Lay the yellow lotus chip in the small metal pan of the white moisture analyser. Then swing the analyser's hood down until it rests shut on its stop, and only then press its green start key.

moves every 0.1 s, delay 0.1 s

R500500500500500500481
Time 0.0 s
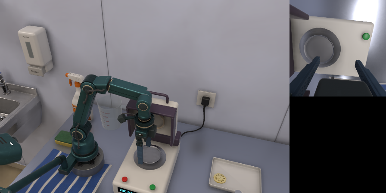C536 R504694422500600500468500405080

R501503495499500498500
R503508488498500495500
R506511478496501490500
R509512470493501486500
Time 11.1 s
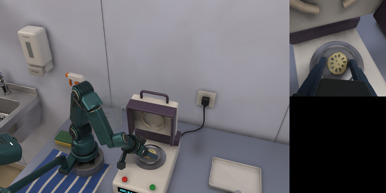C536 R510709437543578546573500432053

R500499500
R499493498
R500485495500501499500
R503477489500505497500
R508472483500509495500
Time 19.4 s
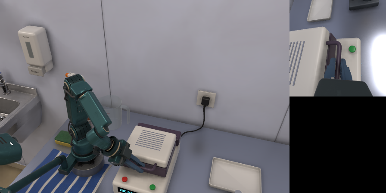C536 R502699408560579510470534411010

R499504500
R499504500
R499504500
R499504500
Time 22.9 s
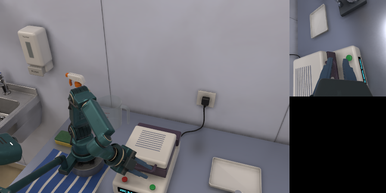C536 R509692397561575523452559436022

R509532502
R506526503502502500500
R503516502
hold
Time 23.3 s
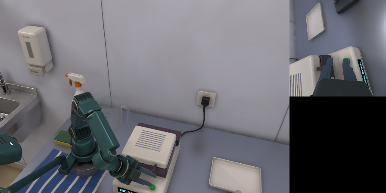C536 R511701397563574525450562439022

hold
hold
R502506501500500500478
R504512501
R505515502
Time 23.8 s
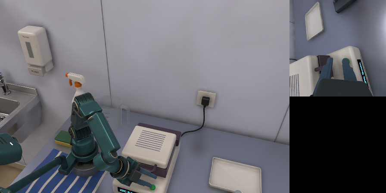C536 R512702397563574524450562440010

R505515502
R503514501
R502512501
R501510500
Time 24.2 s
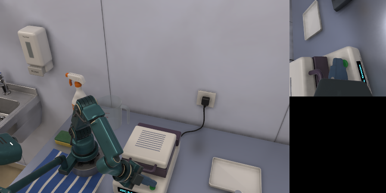C536 R513707398563574525450562440000

R500508500
hold
R500502500
R500495500
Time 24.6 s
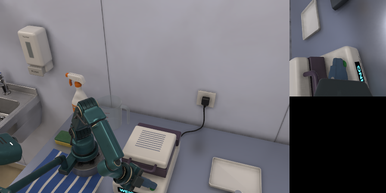C536 R513710398563574525450562440000

R499488500
R496478498
R493471497
R491468496
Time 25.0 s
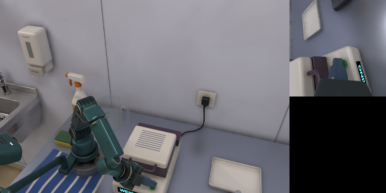C536 R513707398562574525450562440000

R490470496
R493479498
hold
R499497500
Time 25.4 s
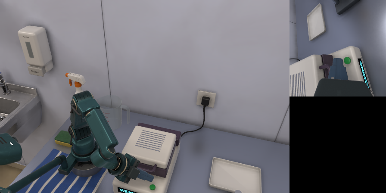C536 R510697397563574524450562440000

hold
hold
R497491499500500500540
R495481498500500500540
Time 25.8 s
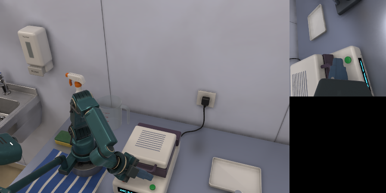C536 R510696397563574524450562440000

R493474497499500500540
R493473497500500500540
R494477497
R495482498
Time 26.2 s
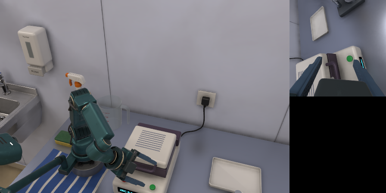C536 R508689396562574524450562439080

R497490499
hold
hold
hold
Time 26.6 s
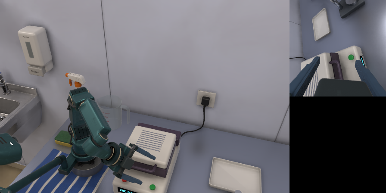C536 R506684395562574524450562440080

hold
hold
hold
hold
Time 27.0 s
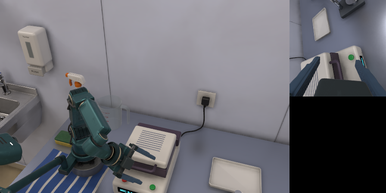C536 R506684395562574524450562440080

hold
hold
hold
hold
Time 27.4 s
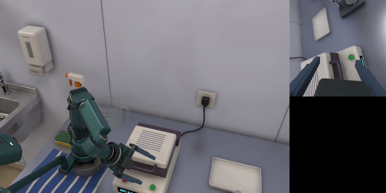C536 R506684395562574524450562440080

hold
hold
hold
hold
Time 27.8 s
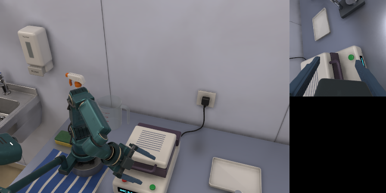C536 R506684395562574524450562440080

hold
hold
hold
hold
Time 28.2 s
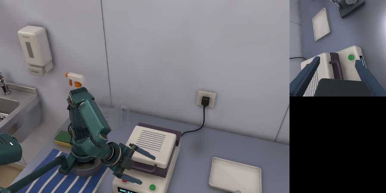C536 R506684395562574524450562440080

done
